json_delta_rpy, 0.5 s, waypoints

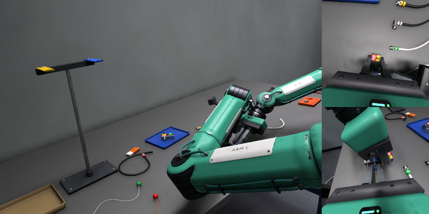R 578 -26 869, 0 83 -56, 100 0 1, 10. L 615 16 874, 32 -1 -95, 1 -100 1, 27. Camera 17 700 1351, 78 -53 -33, -58 -81 -9

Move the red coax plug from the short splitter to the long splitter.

{"right": {"position": {"x": 0.0, "y": -1.0, "z": -1.1}, "rotation": {"roll": -0.2, "pitch": 0.1, "yaw": 0.2}, "grip": 0.23}, "left": {"position": {"x": -0.1, "y": 0.0, "z": 0.0}, "rotation": {"roll": 0.3, "pitch": 0.1, "yaw": -0.3}, "grip": 0.34}}
